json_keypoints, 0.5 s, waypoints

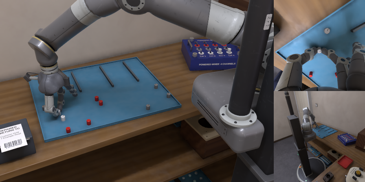R 448 563 832, 4 -3 -100, 86 -50 5, 10, tips 0 -18 175, 30 110 168, 0 16 177, -30 107 170. Base. Camera -567 599 1549, 79 -28 -55, -33 -94 0
{"arm": {"points": [443.0, 566.1, 951.6, 435.0, 570.6, 831.0, 461.0, 555.4, 832.5], "thumb": [0.0, -17.7, 175.3], "index": [30.3, 110.5, 168.4], "middle": [0.0, 15.8, 177.3], "ring": [-30.3, 107.4, 170.4]}, "base": [0.0, 0.0, 0.000]}

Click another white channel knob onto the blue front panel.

{"arm": {"points": [439.5, 545.5, 976.3, 435.2, 548.3, 856.0, 452.6, 538.4, 856.8], "thumb": [0.0, -7.1, 171.4], "index": [30.3, 100.3, 173.8], "middle": [0.0, -0.2, 170.7], "ring": [-30.3, 103.1, 172.5]}}
